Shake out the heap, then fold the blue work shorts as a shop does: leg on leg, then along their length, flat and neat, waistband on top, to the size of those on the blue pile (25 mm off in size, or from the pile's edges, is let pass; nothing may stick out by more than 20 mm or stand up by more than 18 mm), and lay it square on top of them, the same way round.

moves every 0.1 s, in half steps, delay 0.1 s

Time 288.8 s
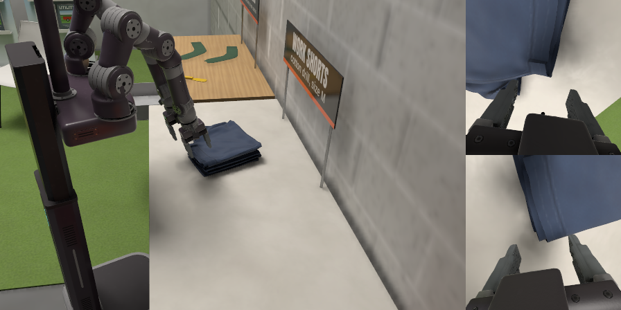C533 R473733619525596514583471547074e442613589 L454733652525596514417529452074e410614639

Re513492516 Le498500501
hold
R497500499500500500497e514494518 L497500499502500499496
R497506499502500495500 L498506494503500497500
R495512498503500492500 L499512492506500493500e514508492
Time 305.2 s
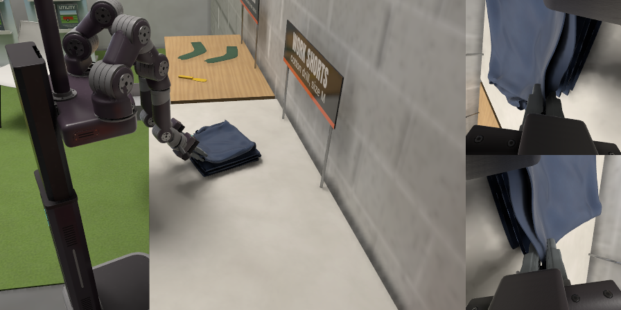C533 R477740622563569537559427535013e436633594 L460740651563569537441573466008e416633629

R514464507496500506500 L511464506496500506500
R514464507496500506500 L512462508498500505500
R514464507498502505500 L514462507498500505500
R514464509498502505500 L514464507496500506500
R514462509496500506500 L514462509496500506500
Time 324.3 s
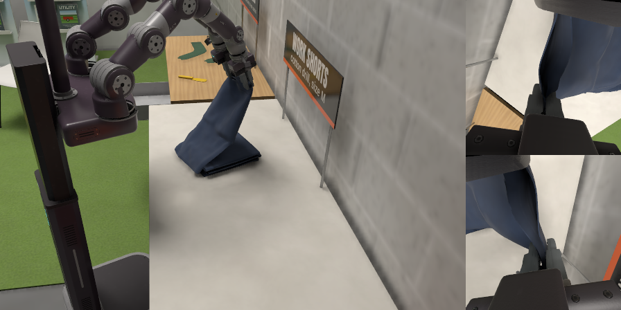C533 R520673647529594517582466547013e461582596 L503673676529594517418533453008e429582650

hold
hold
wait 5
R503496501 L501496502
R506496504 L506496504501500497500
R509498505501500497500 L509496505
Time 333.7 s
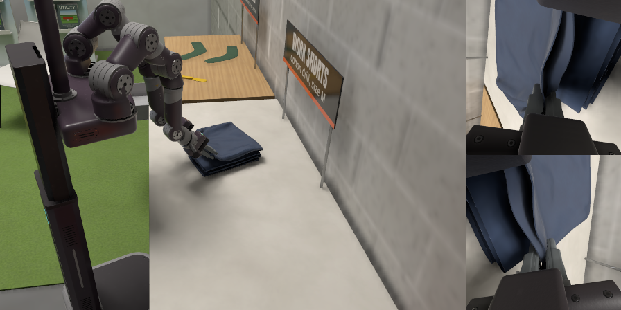C533 R486742627564567537558426534013e447634602 L470742657565567537442574467007e417636634

hold
R495500498 L497500499
R495504498 L495502498
R494506496499500498500e491510493 L495504498501500497500
R491506495e489512489 L494506496
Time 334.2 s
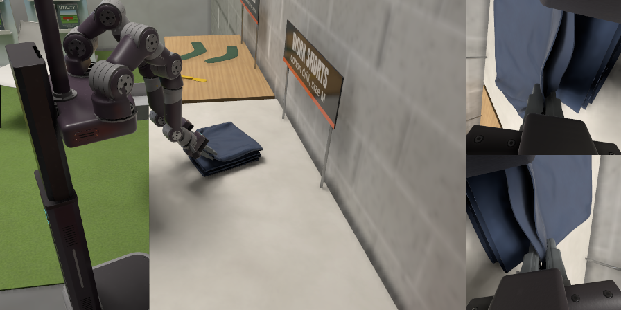C533 R486742627564567537558426534013e446635602 L469742656565567537442575467007e417636634

R489506494 L491508495
R489508494502500499500 L494506496
R491508495 L494506496
R491506495 L494506496501500497500
R492504497 L494506496
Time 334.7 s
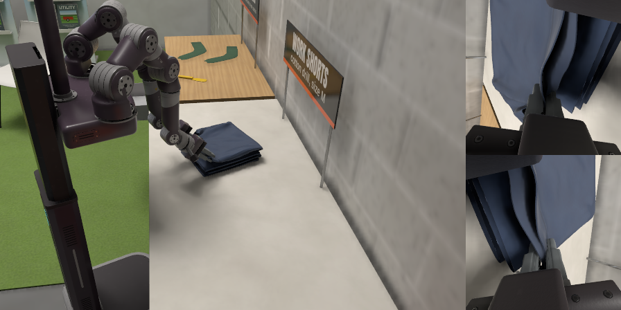C533 R484744626565566538557425533013e444637601 L468745656565566538443575467007e416639633

R492504497499500498500
Re486508482 L497500499
hold
L497498499
L497498499
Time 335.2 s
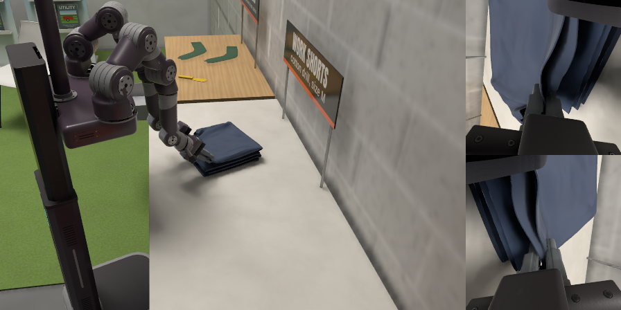C533 R483745626566565538556424533013e442639599 L468746655566565538444576467007e416640633

R499498498500500500504
L500498500500500500504
R500496500501500502510 L500496500500498500508
R503496501e501498491 L501494502
R503494501501500502497e497498488 L503494501501500502515
R503492503e498496490 L503494501499500503500
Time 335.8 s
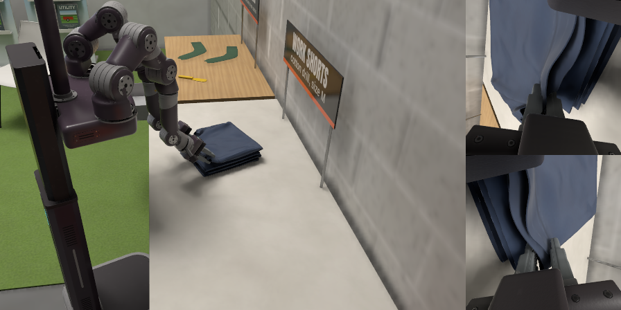C533 R483745626565566538557425533023e442638598 L468745656565565538444576467016e416639633

R503494503500500500510e499496492 L503492501499500503507
R503496501e499496492 L503494501
R502494499501500502506e499496492 L503494501
Re500496494 L500496500498500501500
R497496499 L497496499
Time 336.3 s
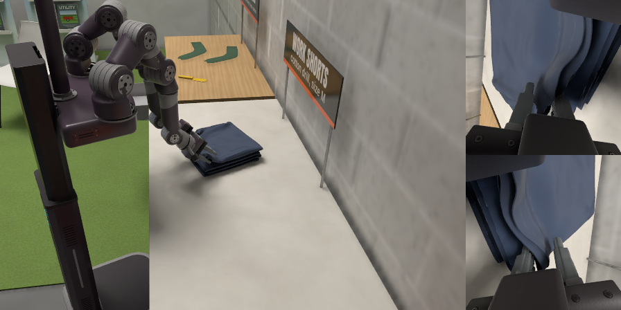C533 R485744626564567538558425533031e441637595 L469744656564567538442574467030e417638633

R492498497498500501500 L494498496
R491498495 L491498495500500500503
R489498494 L489498494
R486498493500500500503 L486498491500500500503
R486498491 L484498491
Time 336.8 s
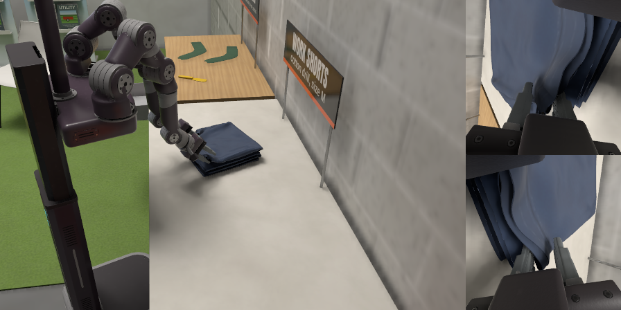C533 R483744626564567537558426534031e441637595 L468744655564567537442574466033e417637633

R483498490 L484496491
R483498490 L483496490e506494493
R483498490 L483498490501500502500
R484498491499500503500 L483500490
R484498491499500503503 L484500491498500501503
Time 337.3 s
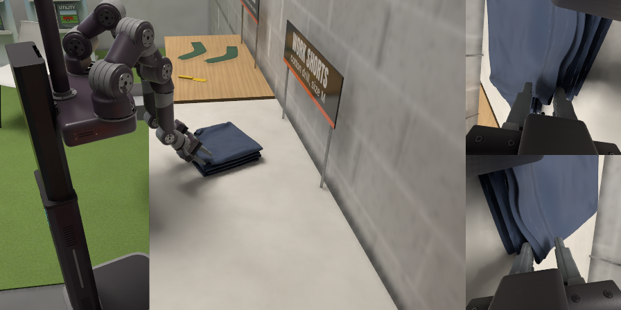C533 R479744623564567537558426534034e438636595 L464743653564568537441574466034e417636631

R484498491 L483498490498500501500
R483498490500500500504 L483496490500500500504
R483498490 L483496490501500502500
R482496488500500500505 L481496490499500503505
R483496490498500501500 L481496490
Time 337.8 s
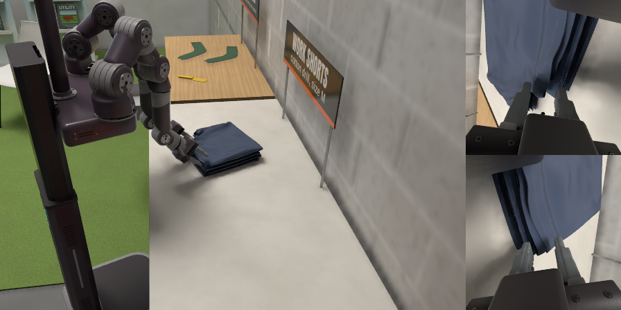C533 R475743621563568537559427534034e436635595 L459743651563569537441573466038e416635629

R483496490 L483496490
R484496491 L486496491
R488496492501500502500 L488496492
R491498495 L491498495
hold
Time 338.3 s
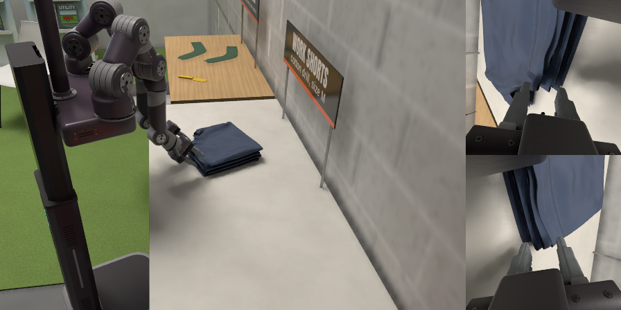C533 R471743619562569536560428535039e434634595 L455743648562569536440572465039e414634627

hold
R500498500500500500507 L500498500498500501507
R500494500499500503500 L499494503497500503500
R500488500496500506506 L496488506498500505506
R501484502494500507500 L495484509497500508500
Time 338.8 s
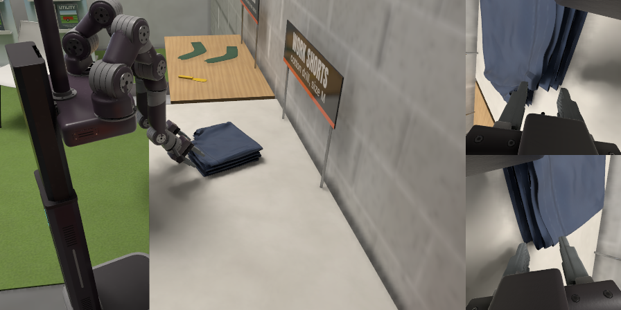C533 R471743619561570536561429535046e434633595 L455742648561570536439571464046e414633628

R501482504495500509506 L493482509494500511506
R502480506494500511500 L494478513492500512500
R502476506492500512506 L493476516492500512506
R504476505491500514500 L493478516493500514500
R503476503491500514506 L493478516493500514506
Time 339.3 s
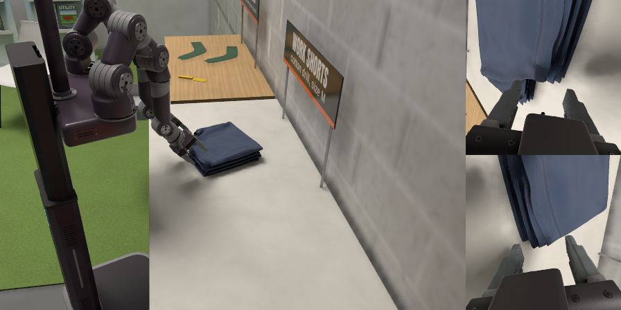C533 R472738620555577532567436539064e437625595 L454738652555578531433563461064e414624633

R504478505493500514500 L495478515493500514500
R504480505492500512503 L496480517493500514503
R507482506492500512500 L498482516493500514500
R507482506493500514504 L497484519493500514504
R510482509491500514500 L500482522491500514500
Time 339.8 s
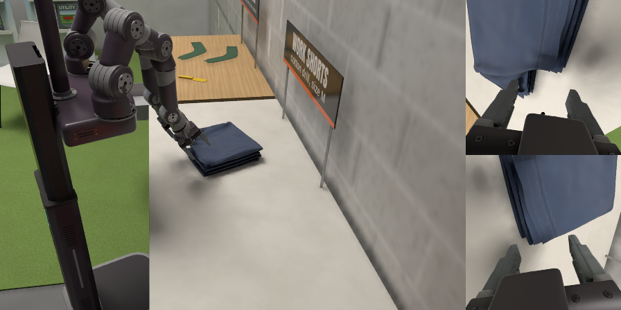C533 R473733621545586526574448543073e440615595 L453733656544586525426551457073e414615639

R513484510491502514503 L502482525491500514503
R513484512491500516500 L504484526491498516500
R515482511491500516504 L507484527491498516504
R518482512491500516500 L509484527491500516500
R518486512491500516503 L509484527491500514503
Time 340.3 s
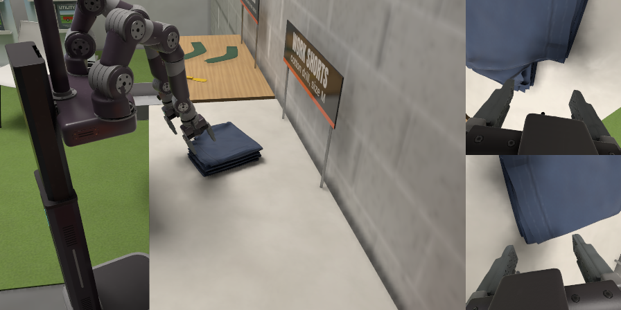C533 R477728624532593519580463547084e447609596 L454729663532593518420537453084e416609646

R518486512491500514500 L509486527491500514500
R515486511490500513503 L509486527493500514503
R515486511492500512500 L507488523493500514500
R513488510496500510504 L506490519494500511504
R512490508497500508500 L503490514497500508500
